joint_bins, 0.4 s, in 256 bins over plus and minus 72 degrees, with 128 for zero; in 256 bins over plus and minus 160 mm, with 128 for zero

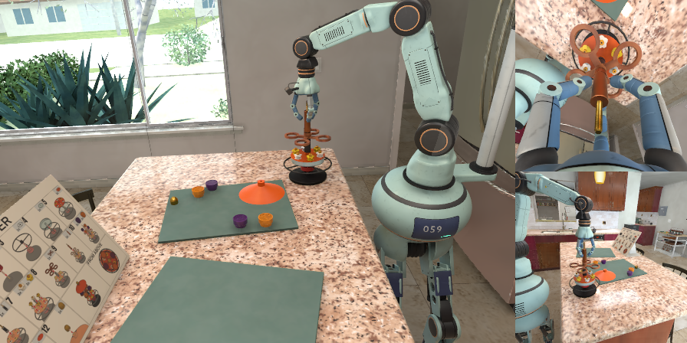R joints 120 14 100 6 69 48, -218 -398 1166, 1 0 -100, -98 -17 -1, 32, tips 0 -24 146, 21 12 146, -21 12 147. Torso joints 302. Base. Camera 1160 -528 1590, -91 -4 -42, -2 100 -6

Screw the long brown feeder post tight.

127 128 128 127 129 49 58 128 128 128 128 128 128 128 128 128 128 128 128 128
